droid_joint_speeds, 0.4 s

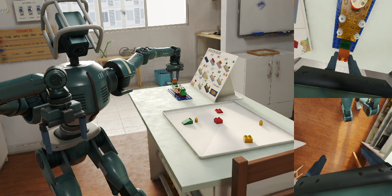R joints 121 62 -97 124 -66 98 -117, 343 -238 181, 0 0 -100, 0 100 0, 110. L joints 71 122 -96 37 -78 78 -118, -135 830 82, -20 14 -97, -54 -84 -1, 31. Torso joints 259. Base. Camera 1091 -579 558, -70 65 -31, 69 72 -7

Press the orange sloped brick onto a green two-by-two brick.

[-0.01, 0.01, 0.00, 0.00, -0.01, 0.00, -0.01, 0.00, -0.07, 0.03, 0.08, 0.03, 0.01, 0.03, 0.01, 0.58, 0.001, 0.000, 0.000, 0.000]
